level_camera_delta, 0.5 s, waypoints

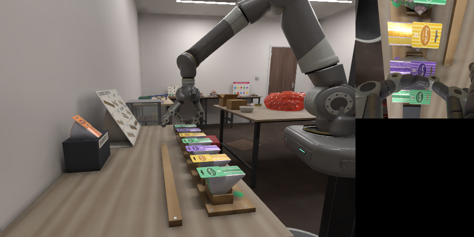R 44 180 807, -2 100 0, -99 -2 -13, 0, tips 0 -13 158, 30 114 166, 0 9 160, -30 114 166. Base. Camera 1071, 0 19 98, 100 1 0

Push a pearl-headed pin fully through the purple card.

R500509500500500500501t500502499i500500500m500497499r500500500 B500500500
